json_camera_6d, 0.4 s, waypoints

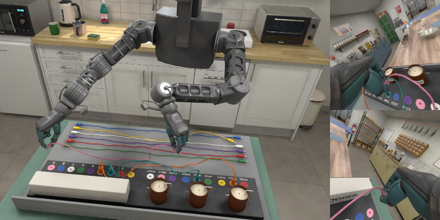R -446 131 1011, -21 89 41, -74 13 -66, 2, tips 15 34 124, 16 58 125, 7 45 63, -10 43 56. L 44 145 991, 6 91 41, -55 -32 77, 1, tips 15 -36 124, 17 -58 124, 7 -45 62, -10 -43 55. Base. Camera 899, 3 -81 -59
{"right": {"position": [-0.446, 0.131, 1.011], "rotation": [0.643, 0.435, -0.630, -0.737, 0.131, -0.663], "gripper": 0.002, "thumb": [0.015, 0.034, 0.124], "index": [0.016, 0.058, 0.125], "middle": [0.007, 0.045, 0.063], "ring": [-0.010, 0.043, 0.056]}, "left": {"position": [0.044, 0.145, 0.991], "rotation": [-0.835, 0.270, -0.479, -0.547, -0.318, 0.774], "gripper": 0.001, "thumb": [0.015, -0.036, 0.124], "index": [0.017, -0.058, 0.124], "middle": [0.007, -0.045, 0.062], "ring": [-0.010, -0.043, 0.055]}, "base": [0.000, 0.000, 0.000]}

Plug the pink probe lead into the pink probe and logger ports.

{"right": {"position": [-0.456, 0.168, 1.035], "rotation": [0.488, 0.248, -0.837, -0.871, 0.080, -0.484], "gripper": 0.000, "thumb": [0.017, 0.044, 0.121], "index": [0.018, 0.049, 0.122], "middle": [0.007, 0.045, 0.063], "ring": [-0.010, 0.043, 0.056]}, "left": {"position": [-0.015, 0.184, 0.996], "rotation": [-0.708, 0.099, -0.700, -0.691, -0.306, 0.655], "gripper": 0.000, "thumb": [0.018, -0.055, 0.116], "index": [0.020, -0.040, 0.116], "middle": [0.007, -0.045, 0.063], "ring": [-0.010, -0.042, 0.056]}, "base": [-0.001, 0.000, 0.000]}
